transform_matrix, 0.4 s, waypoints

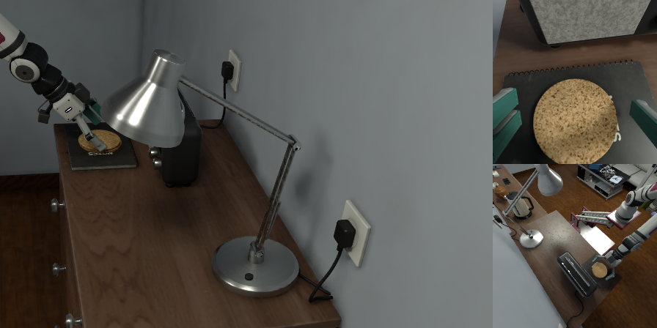R 478 -606 41, -1 -67 -74, -99 9 -7, 120. Camera -944 -409 806, 81 -33 -49, -30 -94 13
matrix: -0.117 -0.993 -0.008 0.478 -0.737 0.093 -0.669 -0.606 0.665 -0.072 -0.743 0.041; gripper: 0.120

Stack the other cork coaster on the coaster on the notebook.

matrix: -0.118 -0.993 -0.004 0.462 -0.737 0.090 -0.670 -0.563 0.665 -0.076 -0.743 0.096
